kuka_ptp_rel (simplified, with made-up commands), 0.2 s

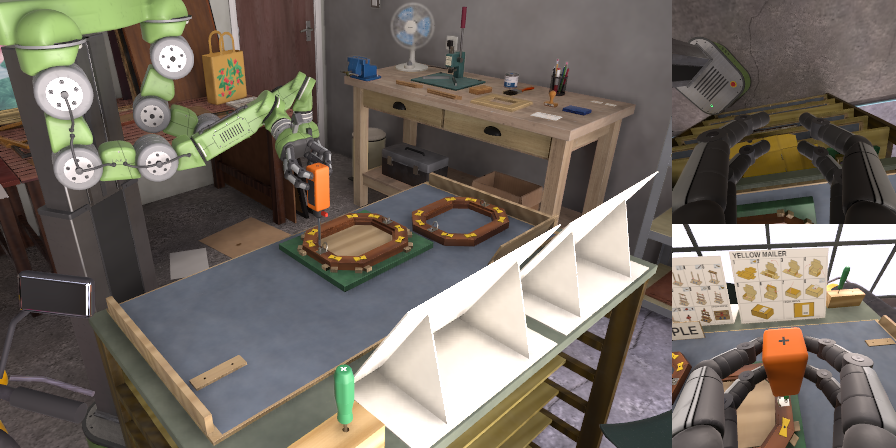R joints -47 -3 74 40 81 114 -60, 577 16 1132, 73 -51 -46, -57 -82 1, 35, tips 19 -26 146, 18 25 146, -18 27 146, -18 -24 145. L joints 38 -27 78 67 110 160 -60, 368 424 984, 0 0 -100, 67 75 0, 32, tips 19 24 146, 18 -24 147, -18 -24 147, -18 24 147. Torso joints 773. Base. Camera 1038 -1098 1633, -31 83 -46, 94 34 -2

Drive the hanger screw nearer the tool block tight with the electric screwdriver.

R: PTP_REL {A1 -0.06, A2 -0.36, A3 -0.27, A4 0.18, A5 0.12, A6 -0.23, A7 0.54}
R: GRIP(20.6)
